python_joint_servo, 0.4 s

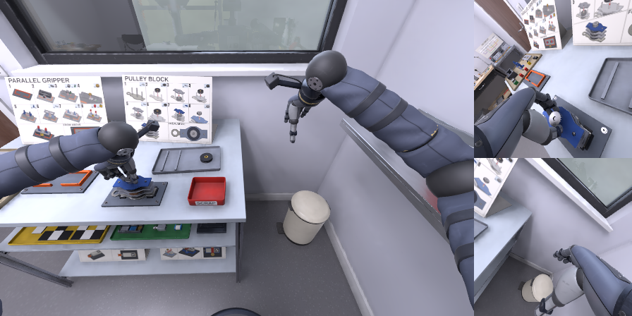R joints 87 29 -64 92 -124 95 -126, 619 -112 203, 0 0 -100, 100 0 0, 96, tips 15 -12 123, 21 106 124, 4 106 125, -13 107 122, -28 104 102. L joints 84 70 -82 122 57 -112 115, 457 388 87, 0 0 -100, -34 -94 0, 24, tips 15 -26 125, 24 -65 126, 6 -65 126, -10 -42 56, -22 -42 51. Torso joints 633. Base. Camera 134 9 492, 74 8 -66, 11 -99 0
right.servo_j([1.524, 0.503, -1.115, 1.613, -2.163, 1.657, -2.198])
right.gripper.move(0.096)
right.move_thumb(0.015, -0.012, 0.123)
right.move_index(0.021, 0.106, 0.124)
right.move_middle(0.004, 0.106, 0.125)
right.move_ring(-0.013, 0.107, 0.122)
right.move_little(-0.028, 0.104, 0.102)
left.servo_j([1.474, 1.218, -1.431, 2.137, 0.989, -1.951, 2.004])
left.gripper.move(0.024)
left.move_thumb(0.015, -0.026, 0.125)
left.move_index(0.024, -0.065, 0.126)
left.move_middle(0.006, -0.065, 0.126)
left.move_ring(-0.010, -0.042, 0.056)
left.move_little(-0.022, -0.042, 0.051)
torso.move(0.633)
base.move(0.000, 0.000, 0.000)

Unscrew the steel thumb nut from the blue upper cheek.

left.servo_j([1.449, 1.423, -1.406, 2.239, 0.946, -1.549, 1.471])
left.gripper.move(0.032)
left.move_thumb(0.015, -0.023, 0.125)
left.move_index(0.024, -0.069, 0.126)
left.move_middle(0.006, -0.070, 0.126)
left.move_ring(-0.010, -0.043, 0.056)
left.move_little(-0.021, -0.041, 0.052)
